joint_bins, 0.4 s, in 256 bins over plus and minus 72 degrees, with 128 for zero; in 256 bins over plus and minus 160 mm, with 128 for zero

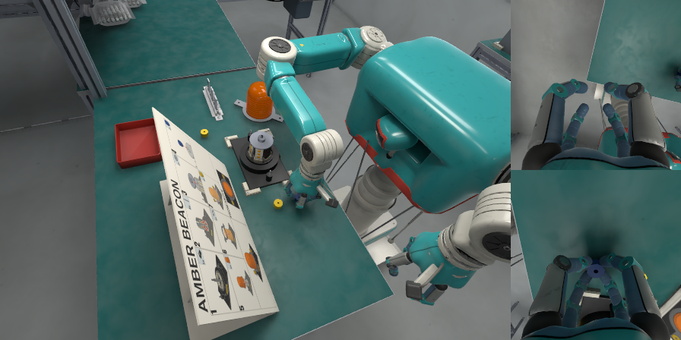R joints 100 26 -78 94 -87 85 -53, 423 9 770, 1 -1 -100, 78 -62 1, 19, tips 0 -17 122, 16 0 122, 0 16 122, -16 0 123. L joints 94 80 -57 117 -68 103 27, 400 289 931, -1 1 -100, 81 -58 -1, 36, tips 0 25 123, 25 0 123, 0 -25 123, -25 0 123. Torso joints 256. Camera 733 271 1398, -30 -51 -81, -90 42 7

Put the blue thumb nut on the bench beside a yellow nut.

128 128 128 128 128 128 128 66 128 119 130 140 129 131 127 139 130 115 129 131 128 128 128 128 128 128 128 73 128 128 128 128 128 128 128 128 128 128 128 128 128
